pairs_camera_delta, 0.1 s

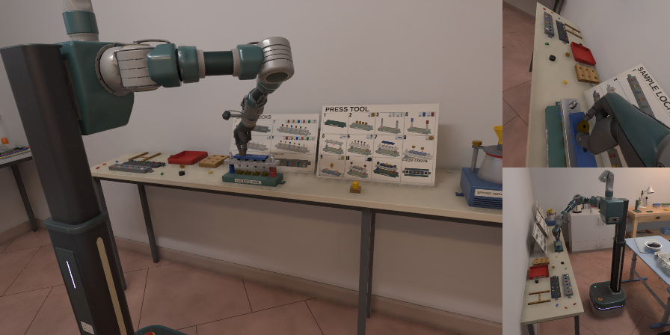R -37 -68 1269, 8 95 31, -44 -25 87, 12, tips 16 28 124, 15 65 126, 7 45 62, -10 43 56, -22 42 51. Base. Camera 457, -8 -95 -31

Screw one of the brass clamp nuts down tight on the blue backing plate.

position x=+0 y=+0 z=+0 rotation rx=-0.5 ry=-5.5 rz=-1.8 grip=+2 thumb thumb_x=+1 thumb_y=-3 thumb_z=+0 index index_x=+0 index_y=+1 index_z=+0 middle middle_x=+0 middle_y=+0 middle_z=+0 ring ring_x=+0 ring_y=+0 ring_z=+0 little little_x=+1 little_y=-1 little_z=+0 | base forward=+0 left=+0 turn_left=+0.0
